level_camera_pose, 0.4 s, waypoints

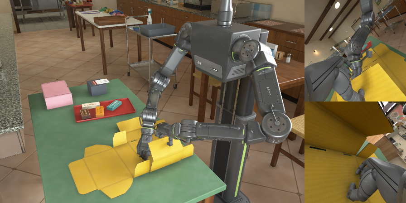R -26 796 952, -1 100 -1, -23 -1 -97, 15, tips 14 20 91, 14 59 91, 5 37 62, -8 34 55, -18 33 50. L 44 666 932, -24 93 28, 61 37 -70, 37, tips 12 -5 96, 13 -74 97, 5 -37 62, -8 -34 56, -18 -33 50. Base. Camera 796, 0 46 89, 100 0 0
R494699488499600499477499403015t500500500i500500500m500500500r500500500l500500500 L511667483476593528561537430037t500500500i500500500m500500500r500500500l500500500 B500500500

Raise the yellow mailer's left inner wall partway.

R494701489500600500477500403017t499499501i499504502r500500499l501500500 L510665483476593528561537430038t500500499i500500499l500500499 B500499500
